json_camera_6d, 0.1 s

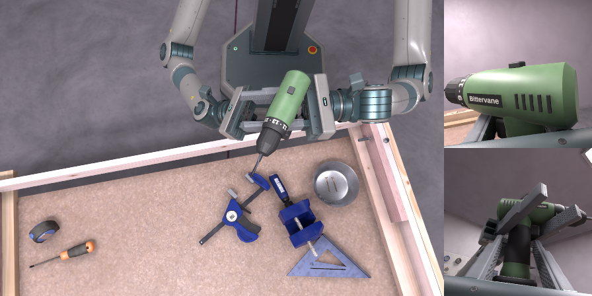R 137 -78 718, 66 6 -75, -36 90 -25, 57. L 52 -75 680, -100 6 -4, -7 -96 28, 55. Camera 1050, -1 -28 -96
{"right": {"position": [0.137, -0.078, 0.718], "rotation": [-0.655, -0.437, -0.616, -0.364, 0.897, -0.250], "gripper": 0.057}, "left": {"position": [0.052, -0.075, 0.680], "rotation": [0.022, -0.282, -0.959, -0.070, -0.958, 0.280], "gripper": 0.055}}

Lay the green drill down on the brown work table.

{"right": {"position": [0.137, -0.078, 0.718], "rotation": [-0.655, -0.438, -0.616, -0.364, 0.897, -0.251], "gripper": 0.017}, "left": {"position": [0.052, -0.076, 0.678], "rotation": [0.006, -0.285, -0.959, -0.070, -0.956, 0.284], "gripper": 0.053}}
